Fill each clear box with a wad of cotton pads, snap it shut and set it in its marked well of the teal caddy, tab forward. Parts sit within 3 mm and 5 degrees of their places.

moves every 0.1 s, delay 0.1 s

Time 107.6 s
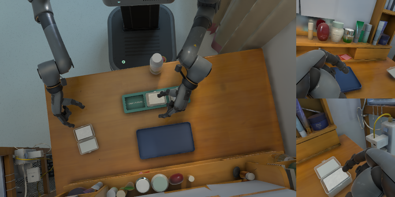C581 R425847285567566465447509416047t517503624i527589625m506544575r487540567e390822412 L513835292425565489492508599046t517496624i527411625m506456575r487460567e569839405

L444500487501515506500e502496461
L439501489501516506500e501493456
L437502491502516505500e500489453
L439504492503516503500e498485450
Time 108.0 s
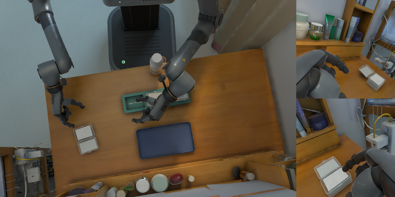C581 R425847285567566465447509416047t517503624i527589625m506544575r487540567e390822412 L488835288419558508515506599046t517496624i527411625m506456575r487460567e569837388

L443506493504515501500e497480449
L449508493504514499500e496476449
L457510491504511498500e495472451
L466511487504508496500e494468454
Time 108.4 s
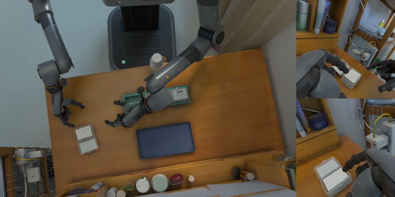C581 R425847285567566465447509416047t517503624i527589625m506544575r487540567e390822412 L464838286423556530536501593046t517496624i527411625m506456575r487460567e568828365

L476510482503506494500e493465457
L485508477502503494500e493464461
L493505473501501494500e493463466
L500502471500499493500e493464471
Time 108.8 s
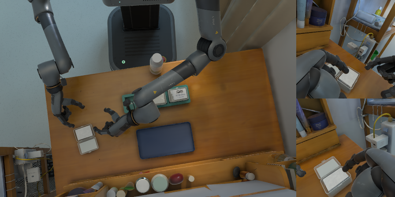C581 R425847285567566465447509416047t517503624i527589625m506544575r487540567e390822412 L454843278430561538543493590046t517496624i527411625m506456575r487460567e564814346

L504498469499497494500e493466476
L507495470498496495500e494470481
L508493473498496496500e495474486
L508492477498496497500e496479489
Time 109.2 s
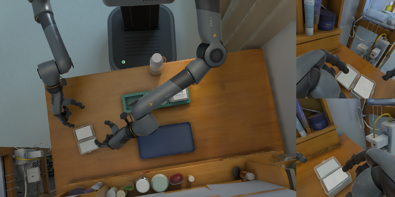C581 R425847285567566465447509416047t517503624i527589625m506544575r487540567e390822412 L456842265434567534539491592046t517496624i527411625m506456575r487460567e561799336

L506493483498497497500e497485493
L504496490e498491496
hold
hold
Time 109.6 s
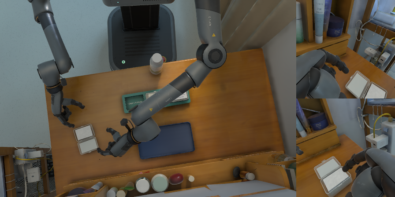C581 R425847285567566465447509416047t517503624i527589625m506544575r487540567e390822412 L459840258435570531535492593046t517496624i527411625m506456575r487460567e559792332

hold
R503510497 L501515500
R506520494 L501530499500499500500
R506523495 L501537499
R503521497 L502534499
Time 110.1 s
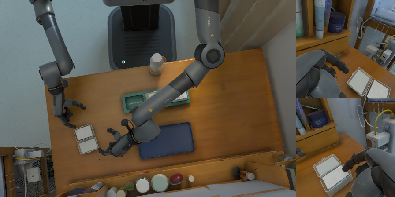C581 R426851284567566465447509416047t517503624i527589625m506544575r487540567e392823410 L459846258435570530535492593046t517496624i527411625m506456575r487460567e557795333

R501516499 L502532500
R500509500 L500527500
R500504501 L500517500
hold
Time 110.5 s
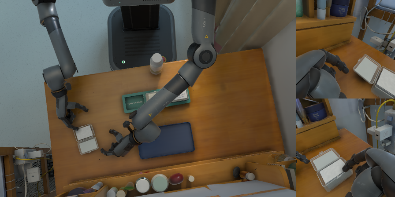C581 R427858283567566465447509416047t517503624i527589625m506544575r487540567e394825410 L460860258435570530535492593046t517496624i527411625m506456575r487460567e551801335

L500501499
hold
hold
L500500500
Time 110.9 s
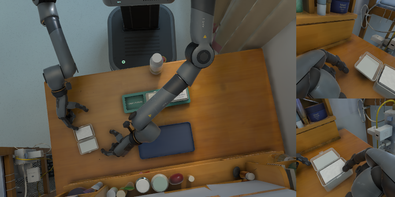C581 R427858283567566465447509416047t517503624i527589625m506544575r487540567e394826410 L459862258435570530534492594046t517496624i527411625m506456575r487460567e550801336

hold
R500503500i500499500 L495501502
L486503507
R500504501 L484500507
L492492503
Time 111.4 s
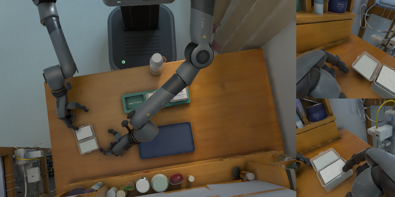C581 R427858283567566465447508416047t517503624i527589625m506544575r487540567e394826410 L457862259435570530535492594046t517496624i527411625m506456575r487460567e549801336

L497484500e508491496
L497480502e511489495
L494478507
L494480510
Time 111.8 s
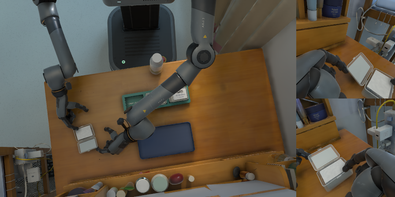C581 R427858283567566465447508415047t517503624i527589625m506544575r487540567e395826410 L454856260435570530534492594046t517496624i527411625m506456575r487460567e551799334

L494482513
L493485516
L491489518
L490493519
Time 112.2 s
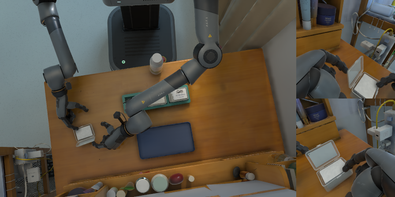C581 R427858283567566465447508415047t517503624i527589625m506544575r487540567e395826410 L452849265435570530534492594046t517496624i527411625m506456575r487460567e557797334

L490499520
L491504520
R498500504 L492507517
R493493509 L493509513
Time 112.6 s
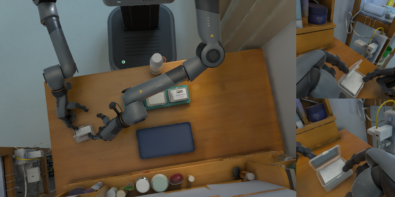C581 R427858283567566465447508415047t517503624i527589625m506544575r487540567e395826410 L448847274435570530535492593046t517496624i527411625m506456575r487460567e560800336

R485487516 L495509511
R479482524 L496510510e500506504
R479481526 L497510508e499506504
R482481522i500501500 L498511506e498507504
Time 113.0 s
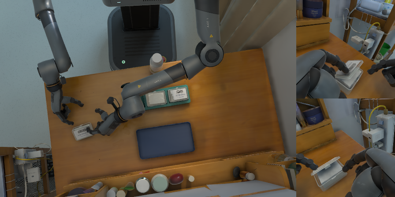C581 R421853290567566465447509416047t517503624i527588625m506544575r487540567e390820417 L445851280435570530535492593046t517496624i527411625m506456575r487460567e560804338

R488485514 L499512504500499500500e498506504
R495493505 L499511502
R499499501 L500507501
hold
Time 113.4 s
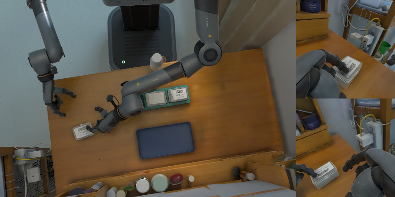C581 R416847297567566465447509416047t517503624i527589625m506544575r487540567e386813424 L444855282435570530534492594046t517496624i527412625m506456575r487460567e559806340

L500503500
hold
L501503500
hold
R500500499
hold
R499500499
hold
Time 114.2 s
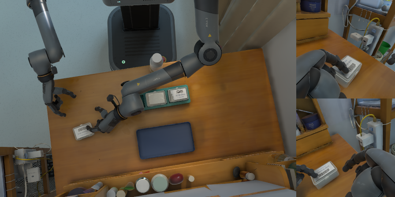C581 R416847297567566465447509416047t517503624i527589625m506544575r487540567e386813424 L444856282434569529534493594046t517496624i527411625m506456575r487460567e559807340

hold
hold
R502499489501492500500 L500483500
R503497479501485501500 L501467500
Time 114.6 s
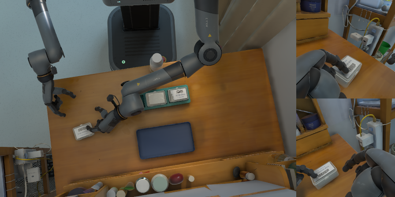C581 R416847296567566465447509416047t517503624i527589625m506544575r487540567e386813424 L444856282434569529534493594046t517496624i527411625m506456575r487460567e559807340

R502496474500483503500 L500473499
R502497475500483503500
R502498475501483503500 L500498500
R501499475501483503500
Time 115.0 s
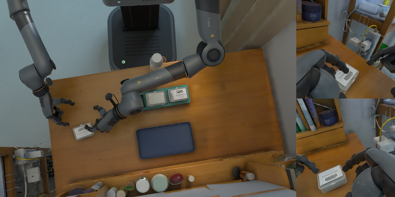C581 R417846286572568485471509405047t517503624i527589625m506544575r487540567e374800407 L444847282435570530534492594046t517496624i527411625m506456575r487460567e561804339

R501499474500484503500
R502499474500484503500
R503500475500483503500
R504501475500483503500
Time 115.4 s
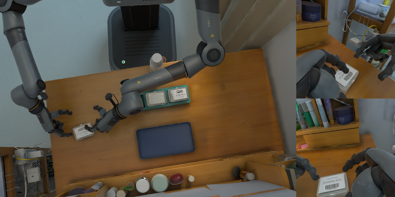C581 R418846275570571503496509400047t517503624i527589625m506544575r487540567e373798389 L444847282435570530534492594046t517496624i527411625m506456575r487460567e561804338

R504503475500483503500
R504504476500484502500
R503503486500490501500
R501501496
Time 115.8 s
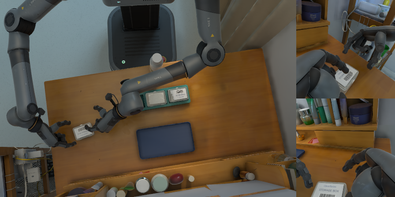C581 R419847265566572520520509402047t517503624i527589625m506544575r487540567e381802370 L444847282435570530534492594046t517496624i527411625m506456575r487460567e561804338

hold
hold
hold
R500500499
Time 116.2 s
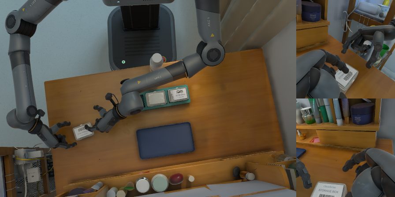C581 R419847265565573521521509403047t517503624i527589625m506544575r487540567e382802367 L444847282435570530534492594046t517496624i527411625m506456575r487460567e561804338

hold
L500500500
hold
hold
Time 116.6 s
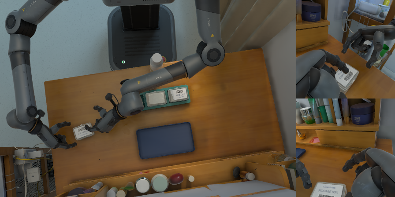C581 R419847265565573521520509403047t517503624i527589625m506544575r487540567e382802367 L444847282435570530534492594046t517496624i527411625m506456575r487460567e561804338

R509508503
R516516506
R514520506
R508519503
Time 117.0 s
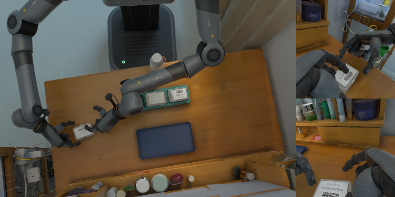C581 R422851266565573521520509403047t517503624i527589625m506544575r487540567e382804368 L444847282435570530534492594046t517496624i527411625m506456575r487460567e561804338

R503517502
R501512501
R500506500
hold
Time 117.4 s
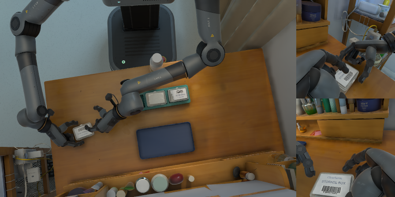C581 R425858267565573521520509403047t517503624i527589625m506544575r487540567e384807369 L444847282435570530534492594046t517496624i527411625m506456575r487460567e561804338

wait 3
Rt500505500i499495500
Rt500510500i499489500
Rt500511500i499488500
Rt500509500i499495500
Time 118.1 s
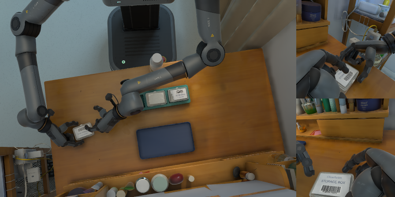C581 R424858267565573521520509403040t517508624i527584625m506544575r487540567e385807369 L444847282435570530534492594046t517496624i527411625m506456575r487460567e561804338

Rt500498500i500499500
Rt501502500i500494499m500500498r500500499
Rt501508499i499489498m500500497r500500497
Rt501512499i499488498m500500497
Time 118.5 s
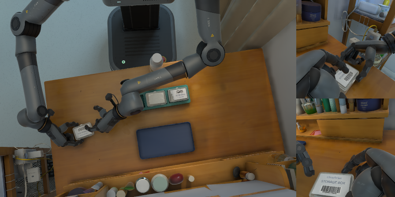C581 R424858267565573521520509403035t517510624i527579625m506544575r487540567e385807369 L444847282435570530534492594046t517496624i527411625m506456575r487460567e561804338

Rt501512499m500500497r500500497
Rt501515499i499487499m500500497r500500497
Rm500500497r500500497
Rt502514499m500500497r500500497
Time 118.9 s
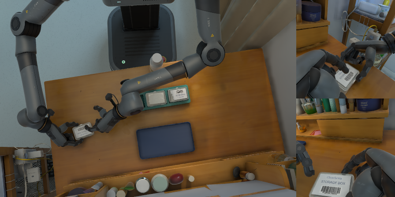C581 R424858267565573521520509403033t516511623i526578625m506544571r487540563e385807369 L444847282435570530534492594046t517496624i527411625m506456575r487460567e561804338

hold
R500494500i499486498m500500497r500501497 L510498495
R500483500e492491502 L528493486
R504472503500501500500m500500497r500501498 L541490479e527480496
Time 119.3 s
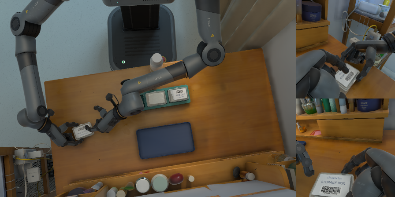C581 R424858267565573521520509403033t516512624i526578625m506544567r487541559e384807369 L446847281435570530534492594046t517496624i527411625m506456575r487460567e562803338

R510465507 L545492477
R521469513500502500500 L545496477500501500500
R534480521500503500500m500501498r500501499 L545498477
R544492528500504500500 L545500477
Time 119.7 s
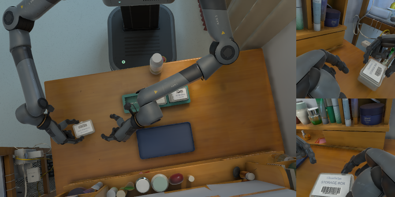C581 R429845270565573519518509402033t516512624i526578625m506544565r487541557e379801373 L464844271435570530534492594046t517496624i527411625m506456575r487460567e573795337

R548498530500504500500 L545503477
R548500530500504499500 L545505477
R547501529500504499500 L544509477
R548503529500504499500 L534508482
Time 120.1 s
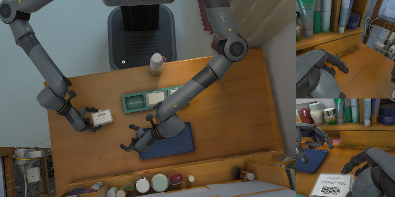C581 R449843281566574515512509401033t516512624i526578625m506545563r486542556e376801380 L484845261435570530534492594046t517496624i527411625m506456575r487460567e579793339

R548505529500505499500 L516504492
R547507529500505499500
R545510529500504500500 L499500501500500500500
R535509522500503500500
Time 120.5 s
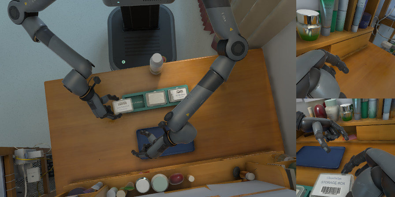C581 R471845294567573511506509401033t516512624i526578625m506545563r486542556e381811385 L493847256435570530534492594046t517496624i527411625m506456575r487460567e579794339

R517504509
hold
R499500500
hold
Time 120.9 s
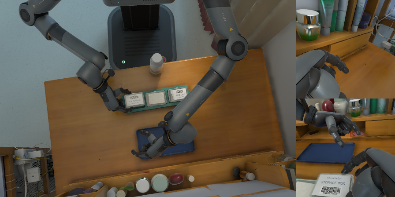C581 R480847299568573509503510401033t516512624i526578625m506545563r486542556e387819387 L493847256435569530534492594046t517496624i527411625m506456575r487460567e579794339

hold
hold
L501499500
R500499500
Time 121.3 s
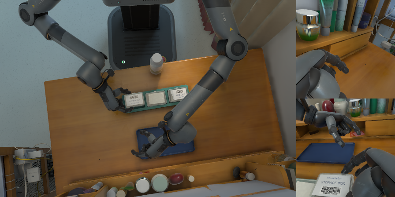C581 R480847299568573509503510401033t516512624i526578625m506545563r486542556e387819387 L493847256435570530534492594046t517496624i527411625m506456575r487460567e579794339

hold
hold
Rt504514499
R501501500
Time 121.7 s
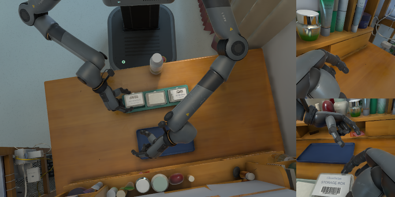C581 R480847299568573509503510401033t516512624i526578625m506545563r486542556e387819387 L493847256435570530534492594046t517496624i527411625m506456575r487460567e579794339

R501503499503501502500
R502506498507501504500
R502507497509501505500
R502507496508500505500
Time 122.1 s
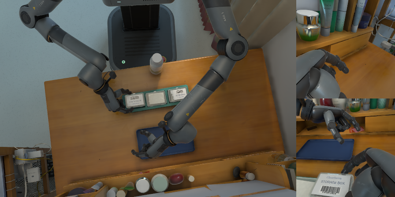C581 R481849299565575513501516401034t517511624i526578625m506545563r486542556e388819385 L493847256435570530534492594046t517496624i527411625m506456575r487460567e579794339

R501508498505500504500
R500509500t501514499
R501506500
R502503499499500499500
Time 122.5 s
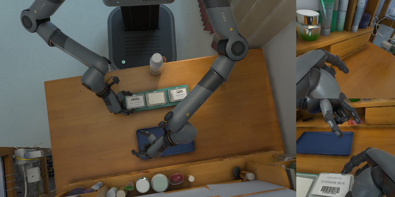C581 R481853298562576518500523403034t517511624i526578625m506545563r486542556e389819380 L493847256435570530534492594046t517496624i527411625m506456575r487460567e579794339

R500507500494500494500
R497512503490500489500
R496512504491500490500
R497509504495500494500
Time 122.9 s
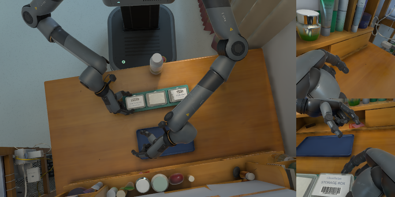C581 R480856298569571511502513401033t516512624i526578625m506545563r486542556e389821386 L493847256435570530534492594046t517496624i527411625m506456575r487460567e579794339

L500500500
R499502500
hold
hold
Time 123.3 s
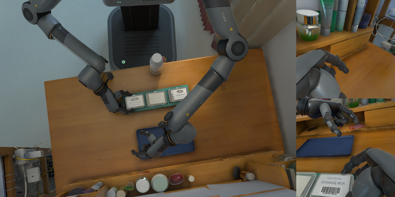C581 R480858299571569509503510401033t516511624i526578625m506545563r486542556e389821390 L493847256435569530534492594046t517496624i527411625m506456575r487460567e579794339

Rt502511499i499490498
Rt501504500i500497500
Rt500499500i500501500
Rt500499500i500501500
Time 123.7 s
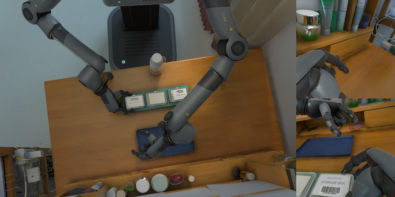C581 R480858299571569509503510401035t516511624i526579625m506545563r486542556e389821390 L493847256435570530534492594046t517496624i527411625m506456575r487460567e579794339

Rt500498500i500501500
Rt500498500i500502500
Rt500494500i501507500m500500502r500499502
Rt500493500i501509500m500500506r500499505
Rt501496500i501506500r500499505
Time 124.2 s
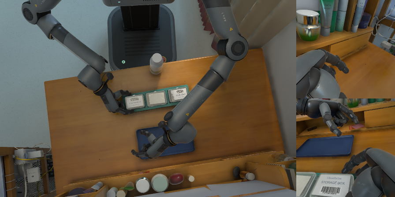C581 R480858299571569509503510401040t516507624i527583625m506545563r487542557e389821390 L493847256435570530534492594046t517496624i527411625m506456575r487460567e579794339

Rm500500506r500499506
Rm500500505r500499505
Rm500499505r500499504
hold
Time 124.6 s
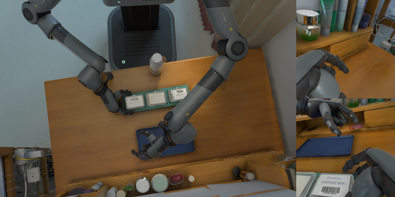C581 R480858299571569509503510401047t517503624i527589625m506545571r487540564e389821390 L493847256435570530534492594046t517496624i527411625m506456575r487460567e579794339

Rr500500501
Rm500500501
R501498500
R501486500
R499472502
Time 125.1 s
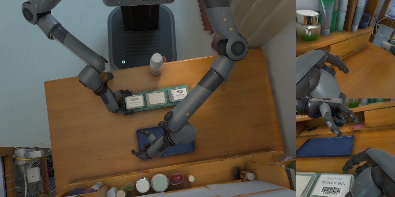C581 R480857299571569509503510401046t517503624i527589625m506544575r487540566e389821390 L493847256435570530534492594046t517496624i527411625m506456575r487460567e579794339

R493464509
R485462516
R479464523
R477470526
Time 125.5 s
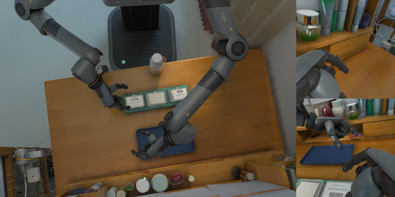C581 R476841304571569509502510401046t517503624i527589625m506544575r487540566e384816392 L493847256435569530534492594046t517496624i527411625m506456575r487460567e579794339

R486482518
R496494506
hold
R500501499
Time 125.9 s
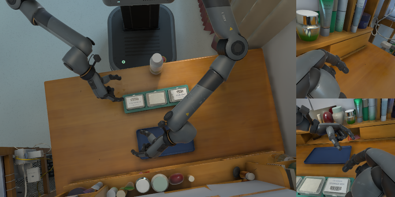C581 R471835310571569509503510401046t517503624i527589625m506544575r487540566e377808399 L493847256435570530534492594046t517496624i527411625m506456575r487460567e579794339

hold
hold
hold
hold
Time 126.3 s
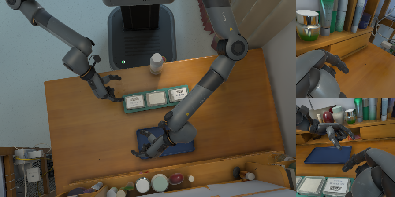C581 R471835310571569509503510401046t517503624i527589625m506544575r487540566e377808399 L493847256435570530534492594046t517496624i527411625m506456575r487460567e579794339

hold
R499500501
hold
hold
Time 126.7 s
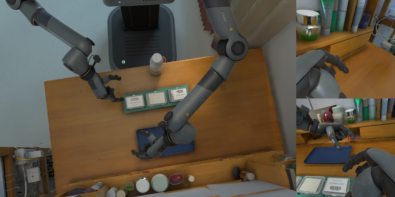C581 R471835310571569509503510401046t517503624i527589625m506544575r487540566e377808399 L493847256435570530534492594046t517496624i527411625m506456575r487460567e579794339

hold
hold
hold
hold
